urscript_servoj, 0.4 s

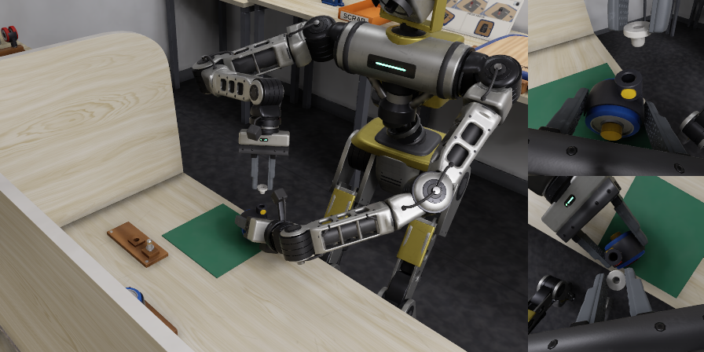R joints 58 51 -62 128 -115 89 36, 391 -151 124, 26 16 -95, 55 -84 1, 24. L joints 52 -2 -60 42 112 -76 63, 430 -143 40, -42 -82 -38, -76 55 -34, 68. Torso joints 355. Camera 1272 494 835, -68 -50 -53, -60 80 2
servoj([1.0161, 0.8940, -1.0878, 2.2389, -2.0131, 1.5575, 0.6318]) # right
rq_move(200) # right
servoj([0.9094, -0.0400, -1.0512, 0.7414, 1.9607, -1.3236, 1.1003]) # left
rq_move(96) # left
set_torso([0.355])

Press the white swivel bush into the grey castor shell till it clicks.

servoj([1.0335, 0.8113, -1.1079, 2.1361, -2.0382, 1.5566, 0.6058]) # right
rq_move(230) # right
servoj([0.9097, -0.0401, -1.0527, 0.7398, 1.9585, -1.3230, 1.1007]) # left
rq_move(125) # left
